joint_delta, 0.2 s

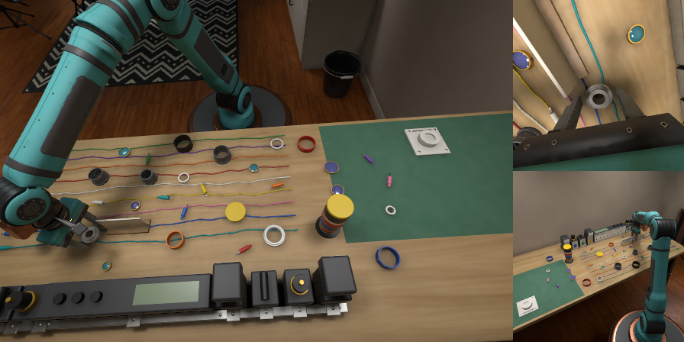R joints 26 21 92 0 67 72, 763 -344 782, 0 1 -100, 99 -14 0, 62. Base. Camera 961 160 1432, -52 -5 -85, -2 100 -5

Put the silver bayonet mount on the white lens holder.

R500501502500497500500 B500500500
